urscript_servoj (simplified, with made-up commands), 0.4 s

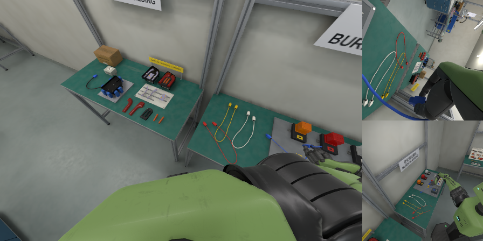R joints -38 63 21 104 -37, 169 -638 237, 95 -11 -30, 7 99 -11, 7, tips 16 31 124, 16 59 126, 6 45 63, -10 43 56. Torso joints 869. Base. Camera 115 -13 797, 48 -9 -87, -18 -98 0
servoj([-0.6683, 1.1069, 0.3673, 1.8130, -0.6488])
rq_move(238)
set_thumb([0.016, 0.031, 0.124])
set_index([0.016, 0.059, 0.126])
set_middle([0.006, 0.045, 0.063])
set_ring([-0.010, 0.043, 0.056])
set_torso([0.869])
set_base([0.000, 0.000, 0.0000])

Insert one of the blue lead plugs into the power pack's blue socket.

servoj([-0.6905, 1.0651, 0.3416, 1.7714, -0.5213])
rq_move(255)
set_thumb([0.016, 0.039, 0.122])
set_index([0.017, 0.050, 0.122])
set_ring([-0.010, 0.043, 0.055])
set_base([0.000, 0.000, -0.0001])
